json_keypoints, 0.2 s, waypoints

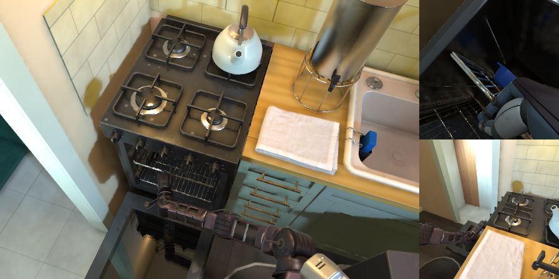R 531 -510 512, 11 -49 -87, 18 -85 50, 0, tips 12 34 104, 18 40 105, 3 41 104, -11 42 102, -23 43 92. Camera 351 84 1869, -1 -52 -85, -99 -10 7
{"arm": {"points": [518.5, -451.5, 615.7, 529.5, -501.8, 506.8, 533.1, -518.7, 516.9], "thumb": [11.6, 33.5, 103.7], "index": [18.3, 40.4, 104.9], "middle": [3.5, 41.0, 104.4], "ring": [-10.6, 41.9, 102.1], "little": [-23.5, 43.4, 91.7]}}

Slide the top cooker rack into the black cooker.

{"arm": {"points": [514.0, -471.1, 615.7, 524.9, -521.2, 506.8, 528.7, -538.6, 517.1], "thumb": [12.0, 37.5, 102.4], "index": [17.8, 41.3, 104.8], "middle": [3.4, 39.9, 104.9], "ring": [-10.6, 42.8, 102.2], "little": [-23.4, 43.3, 91.7]}}
